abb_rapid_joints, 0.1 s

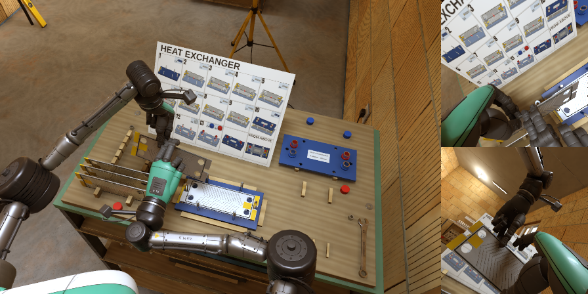R joints 84 14 -103 109 -18 -99 102, 528 67 173, 84 0 -54, 54 -3 84, 89, tips 15 -5 125, 24 99 126, 6 99 126, -9 40 66, -21 39 59. L joints 84 19 -54 68 61 -108 39, 564 102 197, -47 -1 -88, -88 0 47, 0, tips 13 -40 124, 21 -52 125, 7 -52 125, -10 -42 56, -22 -42 51. Torso joints 283. Base. Camera 85 -162 907, 58 13 -81, 26 -97 4
T_ROB_R: MoveAbsJ [83.9,14.5,-103.0,108.7,-18.3,-98.5,101.9], vmax, fine, tool0;
T_ROB_R: g_MoveTo 89.4;
T_ROB_R: Set_thumb [14.9,-5.2,124.7];
T_ROB_R: Set_index [23.7,99.5,125.7];
T_ROB_R: Set_middle [6.0,98.8,125.5];
T_ROB_R: Set_ring [-9.5,40.1,66.5];
T_ROB_R: Set_little [-21.4,38.9,59.4];
T_ROB_L: MoveAbsJ [84.4,19.4,-54.2,68.5,61.1,-108.0,39.0], vmax, fine, tool0;
T_ROB_L: g_MoveTo 0.0;
T_ROB_L: Set_thumb [13.2,-40.4,124.1];
T_ROB_L: Set_index [21.1,-52.5,124.6];
T_ROB_L: Set_middle [6.6,-52.1,124.6];
T_ROB_L: Set_ring [-9.8,-42.4,55.9];
T_ROB_L: Set_little [-22.0,-41.6,50.9];
Set_torso [282.5];
Set_base [0.0,0.0,0.0];

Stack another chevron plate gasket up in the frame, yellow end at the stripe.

T_ROB_R: MoveAbsJ [83.6,14.1,-103.1,108.2,-19.0,-98.9,102.5], vmax, fine, tool0;
T_ROB_R: g_MoveTo 89.7;
T_ROB_R: Set_thumb [14.9,-5.3,124.8];
T_ROB_R: Set_index [23.6,99.4,125.8];
T_ROB_R: Set_middle [5.9,98.6,125.1];
T_ROB_R: Set_ring [-9.5,40.1,66.0];
T_ROB_R: Set_little [-21.2,38.8,59.4];
T_ROB_L: Set_thumb [14.9,-76.3,104.2];
T_ROB_L: Set_index [20.1,-36.7,116.8];
T_ROB_L: Set_middle [4.8,-37.0,116.1];
T_ROB_L: Set_ring [-9.9,-42.6,55.7];
T_ROB_L: Set_little [-21.3,-40.8,51.5];
Set_base [-0.1,0.1,0.0];
